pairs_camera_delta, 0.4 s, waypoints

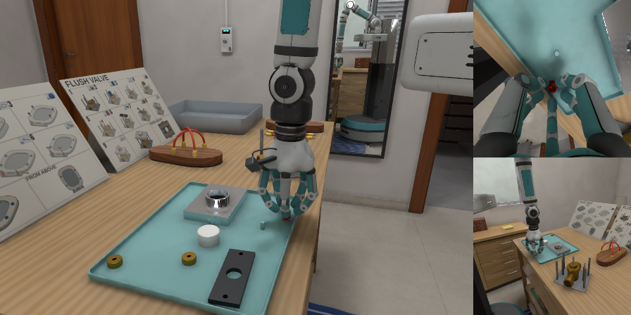R 106 101 683, 2 94 35, 26 -34 90, 30, tips 0 -23 146, 22 -7 147, 14 19 146, -13 19 146, -22 -7 146. Base. Camera 372, -1 -94 -35

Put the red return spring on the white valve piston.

position x=+0 y=+10 z=+4 rotation rx=+0.3 ry=-0.2 rz=+0.4 grip=-8 thumb thumb_x=+0 thumb_y=+4 thumb_z=+0 index index_x=-5 index_y=+1 index_z=+0 middle middle_x=-2 middle_y=-3 middle_z=+0 ring ring_x=+2 ring_y=-3 ring_z=+0 little little_x=+4 little_y=+1 little_z=+0
